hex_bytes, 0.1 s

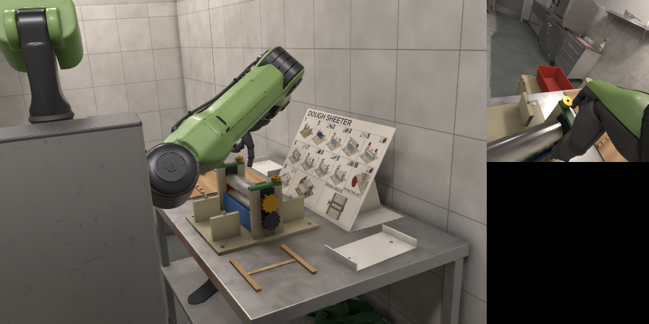R -44 365 1256, -10 99 -3, -91 -8 41, 51, tips 15 4 125, 12 96 124, 6 43 74, -10 40 66. Base. Camera 533, -2 28 96, 100 6 0

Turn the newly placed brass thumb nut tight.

8257E68047EC8337E58528008008008077F1806800800800800800800800800800
